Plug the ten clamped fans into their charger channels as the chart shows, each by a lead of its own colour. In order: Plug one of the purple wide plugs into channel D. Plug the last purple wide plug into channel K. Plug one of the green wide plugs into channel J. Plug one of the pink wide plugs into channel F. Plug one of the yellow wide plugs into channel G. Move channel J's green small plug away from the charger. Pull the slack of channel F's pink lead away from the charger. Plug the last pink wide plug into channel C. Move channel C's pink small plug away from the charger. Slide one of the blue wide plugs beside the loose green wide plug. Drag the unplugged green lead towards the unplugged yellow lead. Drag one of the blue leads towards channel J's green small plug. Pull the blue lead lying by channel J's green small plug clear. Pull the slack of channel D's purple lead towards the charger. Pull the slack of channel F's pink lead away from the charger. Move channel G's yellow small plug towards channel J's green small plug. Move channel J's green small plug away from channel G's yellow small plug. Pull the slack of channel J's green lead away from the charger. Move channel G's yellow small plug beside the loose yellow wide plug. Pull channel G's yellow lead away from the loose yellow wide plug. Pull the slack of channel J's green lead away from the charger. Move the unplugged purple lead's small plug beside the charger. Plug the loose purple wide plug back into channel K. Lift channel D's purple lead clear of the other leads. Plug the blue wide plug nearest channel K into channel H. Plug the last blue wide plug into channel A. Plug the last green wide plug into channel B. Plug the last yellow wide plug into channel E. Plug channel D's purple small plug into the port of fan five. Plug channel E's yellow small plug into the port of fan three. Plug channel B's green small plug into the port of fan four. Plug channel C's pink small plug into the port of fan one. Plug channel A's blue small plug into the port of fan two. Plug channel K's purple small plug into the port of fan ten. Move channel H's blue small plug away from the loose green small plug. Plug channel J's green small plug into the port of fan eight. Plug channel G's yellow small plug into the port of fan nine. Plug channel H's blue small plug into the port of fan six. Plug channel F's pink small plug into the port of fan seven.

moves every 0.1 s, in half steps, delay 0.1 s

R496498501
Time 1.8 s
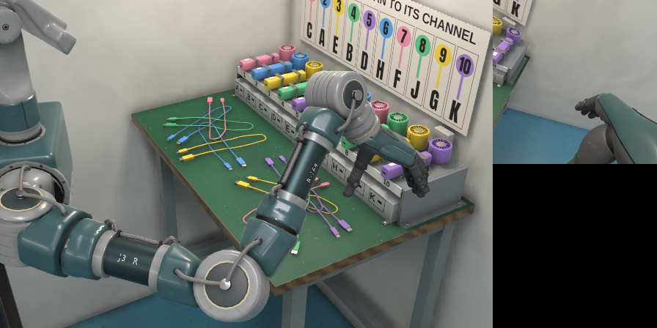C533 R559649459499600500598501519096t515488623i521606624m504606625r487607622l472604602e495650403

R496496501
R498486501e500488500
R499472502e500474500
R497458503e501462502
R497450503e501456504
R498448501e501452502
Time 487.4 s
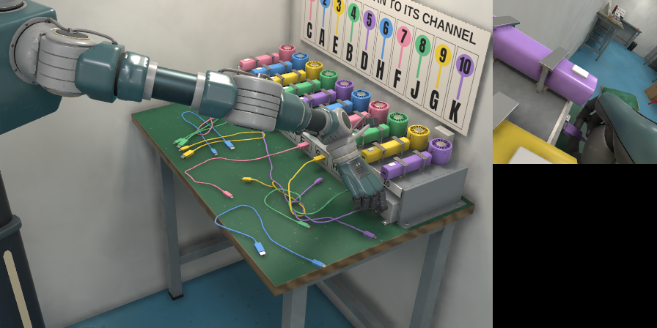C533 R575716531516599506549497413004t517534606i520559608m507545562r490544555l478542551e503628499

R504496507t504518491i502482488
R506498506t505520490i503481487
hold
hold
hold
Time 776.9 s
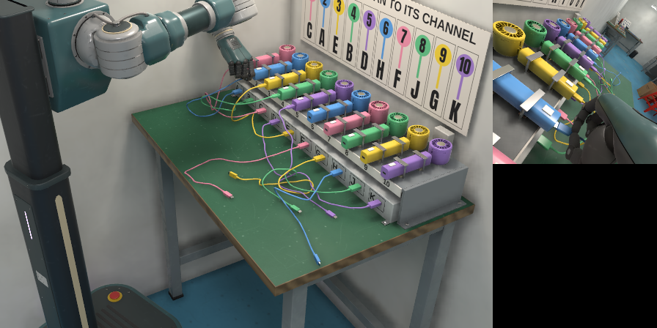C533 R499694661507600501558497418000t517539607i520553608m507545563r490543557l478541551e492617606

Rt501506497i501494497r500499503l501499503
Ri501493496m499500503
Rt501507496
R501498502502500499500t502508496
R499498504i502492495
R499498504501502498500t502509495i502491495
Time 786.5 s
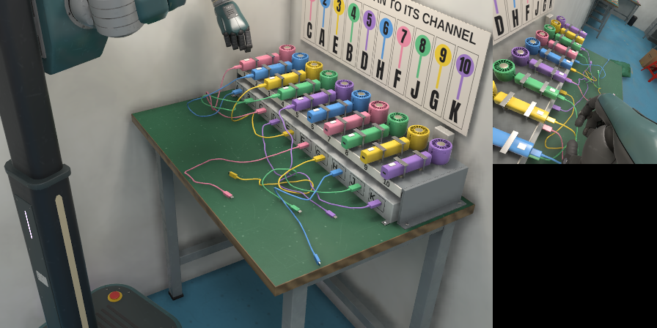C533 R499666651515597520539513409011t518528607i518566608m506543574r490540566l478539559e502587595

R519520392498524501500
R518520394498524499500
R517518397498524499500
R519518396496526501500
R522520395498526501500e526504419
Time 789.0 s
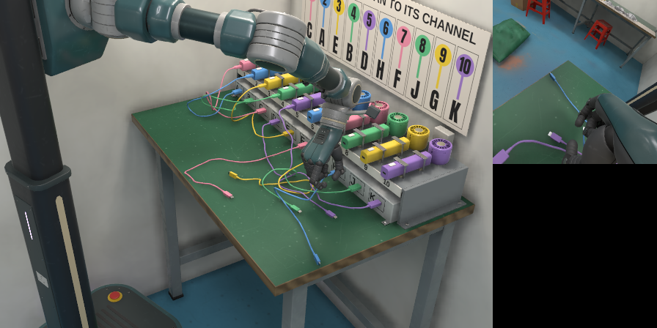C533 R551703535521597491425510435011t518528607i518566608m506543574r490540566l478539559e514604514

R507506488
hold
hold
R498498499500502500500
hold
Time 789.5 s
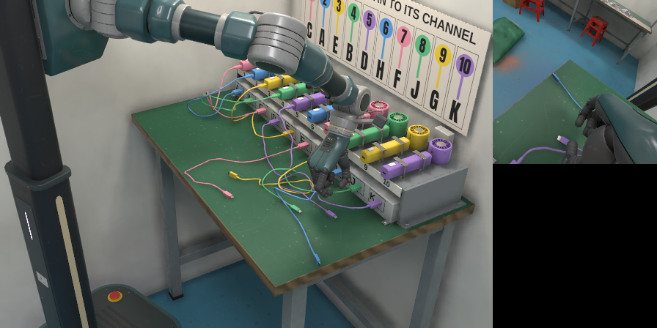C533 R553705532521597490422510438011t518528607i518566608m506543574r490540566l478539559e514605515

R497506497t500503500i500498500
R498520492499502498500t500505498i501495498m500500499r500500499
R498532488t500501500i500498500m500500501r501500500
R499534490500504500500t500502499i500497499m499500500r500500499
R495530497t500509496i501492496m500500497r500500498l501501498
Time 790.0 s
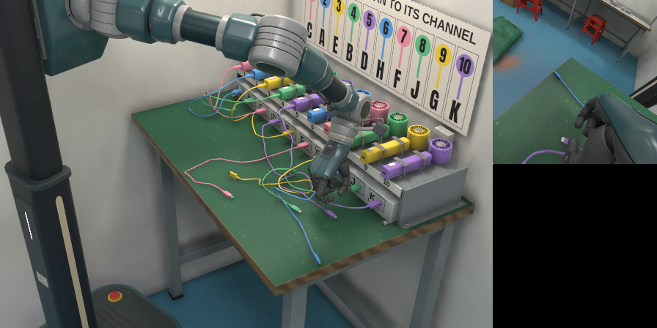C533 R554710531521597489421510439007t518531606i518563607m506543574r490540566l478539559e514607516

R490526503t500499500i500499500m500501500r499500500l501500500
R488522508t501503499i501496499m500500499r500500499l500500499
R488520510t500496503i499504503m500500502r500500502l500500501
R490514509r500500501l500500501
Rt499497501
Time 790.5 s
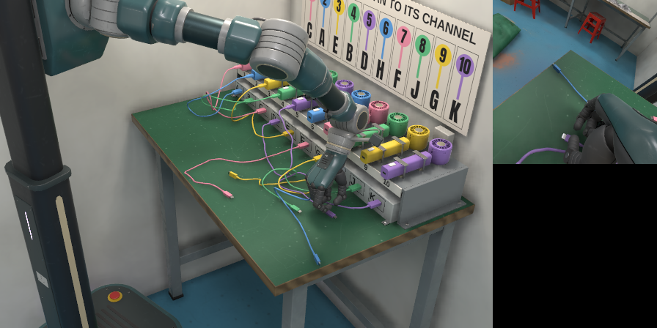C533 R552716532521597489420510440001t518535605i519559606m506543573r490540565l479539558e515610520

R496500501
hold
hold
R490504509498500501500
R484512515
R482518518499498502500
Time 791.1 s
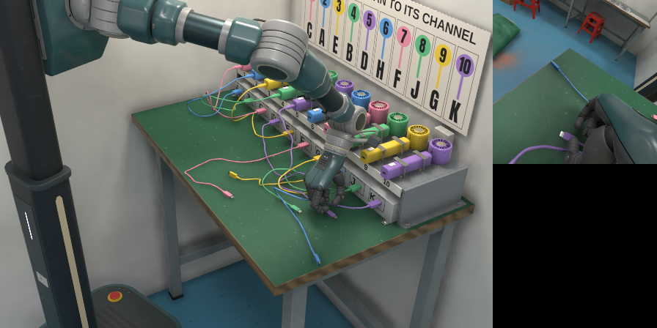C533 R551718533520597489420510440006t517532606i518562608m506543574r490540566l479539559e515611521

R486520515
R491518511
R493516504
R494514502
R496512501
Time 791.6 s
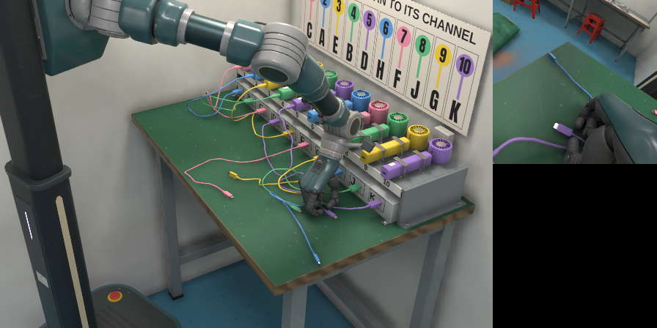C533 R549723536519597488421509440005t517532606i518562607m506543574r490540566l479539559e516614525

hold
hold
Ri499502503
hold
hold
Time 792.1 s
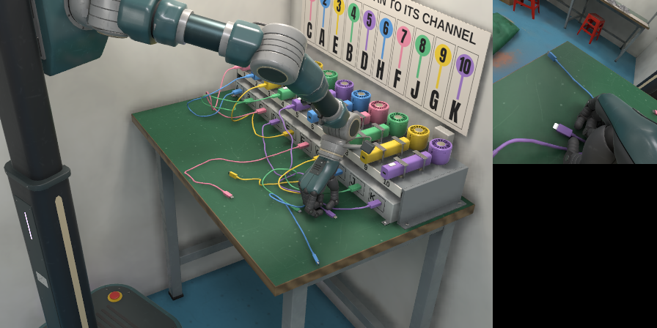C533 R548724536519597488421508440005t517532606i518561606m506543574r490540566l479539559e516615526

Rt500500501i499502504
Ri499503504
hold
Ri499503504
hold
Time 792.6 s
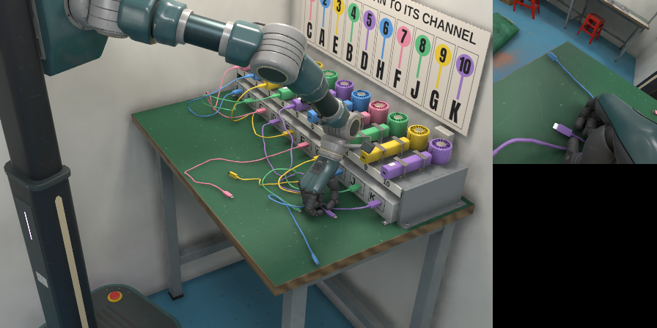C533 R548723536519597488421508440005t517532607i518561607m506543574r490540566l479539559e516615526

Ri499504504
hold
hold
Rt500500499i498504504
hold
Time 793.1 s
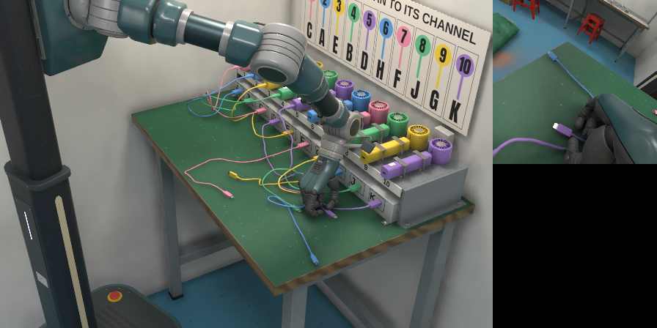C533 R549723536519597488421508440005t517532607i518561607m506543574r490540566l479539559e516615526

Ri498505505
Rt500499500
Rt500502500i499500503
Rt500504500i500496501
Ri500495500
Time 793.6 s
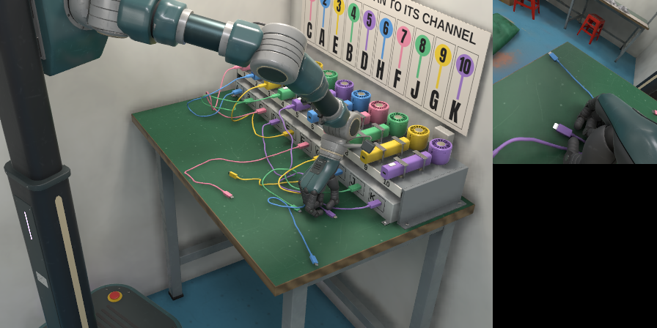C533 R548723536519597488421508440004t518533606i518561608m506543574r490540566l479539559e516615526

R499510502t500503500
Rt500502500i500496501
Rt500502500
Rt500502500i500497501
Rt500502500i500497501
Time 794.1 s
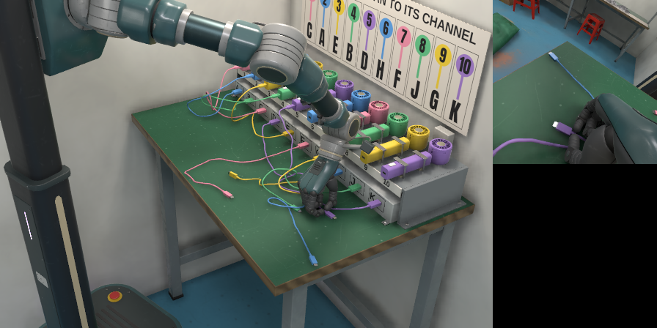C533 R548724536519597488421508440000t518537606i519555606m506543574r490540566l479539559e516615526

Rt500503500i500497501
hold
Rt500502499i500499500
Rt500503498i500498499m500500499r500500499l500500499
Rm500500498r500500498l500500498
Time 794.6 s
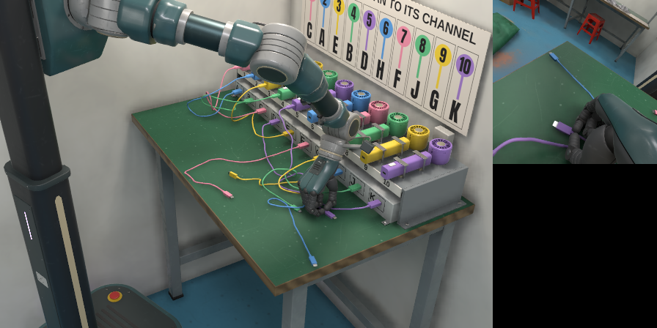C533 R548724536519597488421508440000t518539606i519554606m506543574r490540566l479539559e516615526

hold
Rt500503499i500497500m500500498r500501498
Rt500504498i500496499m500500498r500501498l501501499
R501506502i501496499m500500498l501501498
R500500500t501505497i501495498m500500498
R501494496499502498500t501506497r500500499
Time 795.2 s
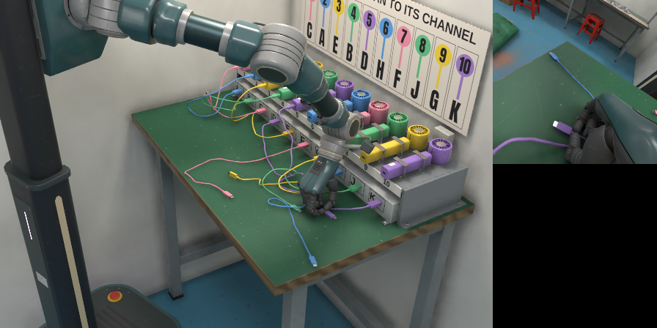C533 R548724536519597488421508440000t518539605i519554606m506543571r490541563l479540557e516615526

R501488489499504498500i501494498r500500499
R499484484499506498500t501507497i501493497m500500499r500500499l500500499
R497484478500506500500t501508496m500501498r500501498l500500498
R500490473500508500500t501509495i502492495m500500497r500500497
R503494470500508500500m500500497r500500497l500501498
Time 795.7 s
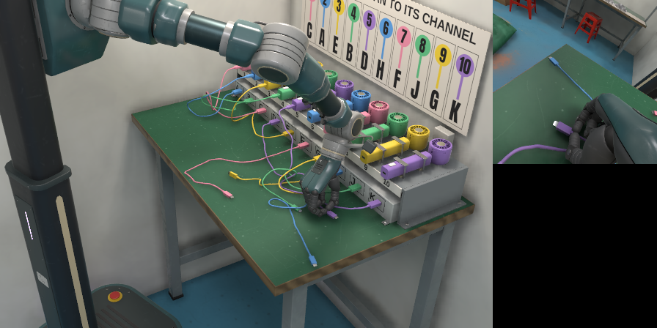C533 R549721533519597487419508442000t518539606i519553607m507544568r490541561l479540555e516614523

R505496467502508499500m500500497r500501497l500501498
R505496467502508499500i496494496m500500497l500501498
R507498467500508500500i495494497m500501498r500501498l500501498
R509498466500508500500
R508498470500506500500t503506497i500494497
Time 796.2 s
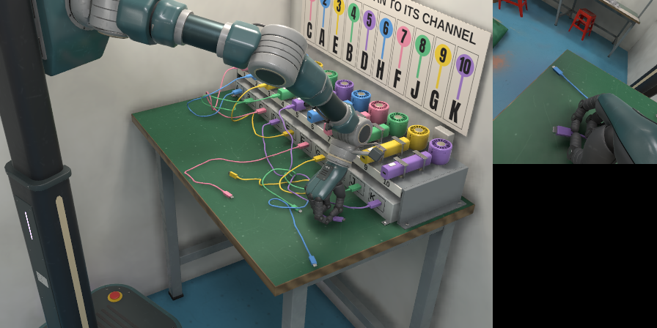C533 R551721525518597486415508448000t515540605i521553607m507544564r490542557l478542552e515613519

R502498480499504498500t504503499i501497499m500500501r499500501l501499501
Rm500499503r500499503l501499502
Rm500499504l501499503
R498498499t502504498r500499503
R499498496t502505498i500496498m500500502
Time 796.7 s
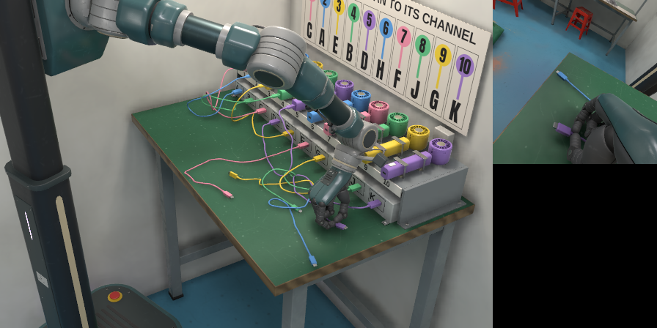C533 R552721521518597486413509451000t516539606i520552608m507544566r490541559l479541553e514613518

R505498488500498500500t502506497
R508496479500496500500i501495497m500500499r500501499
R512494471500496500500t502507497i501494497
R514494471500496500500
R515494473500496500500t502508496i501493496m500501498r500500498l500500499
